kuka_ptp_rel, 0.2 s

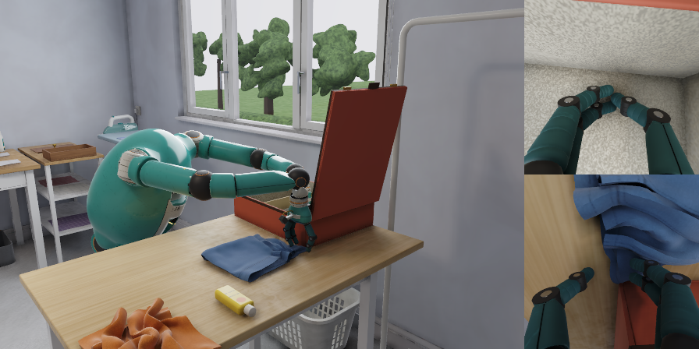R joints 107 47 -63 49 -93 89 58, 685 -210 35, 2 10 -99, -85 53 3, 50, tips 0 -34 145, 12 33 146, -12 33 147. L joints 105 29 -64 61 -117 61 -67, 723 -39 24, 47 -28 -84, -54 -84 -2, 0, tips 0 8 143, 12 -5 145, -12 0 141. Torso joints 356. Base. Camera 951 -1545 624, -28 93 -25, 96 28 -1

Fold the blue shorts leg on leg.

R: PTP_REL {A1 -0.49, A2 0.40, A3 -0.22, A4 2.19, A5 -0.45, A6 -0.36, A7 1.64}
R: GRIP(49.4)
L: GRIP(0.6)
